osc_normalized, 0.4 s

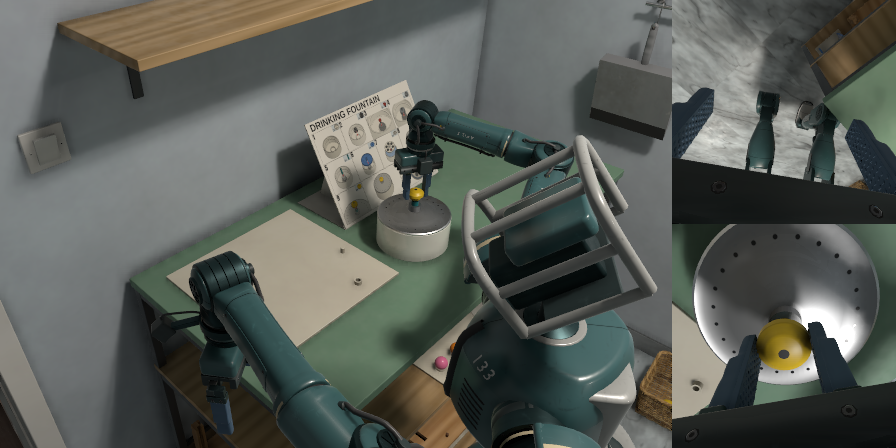R 241 -612 150, 1 1 -100, -90 -44 -1, 40. L 471 142 269, 0 0 -100, 0 -100 0, 110. Base. Camera 244 676 964, 12 -80 -58, -99 -15 0

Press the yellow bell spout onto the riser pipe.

[0.002, 0.000, -0.086, 0.000, 0.000, 0.000, 0.48, 0.000, 0.000, 0.000, 0.000, 0.000, 0.000, -1.00, 0.000, 0.000, 0.000]
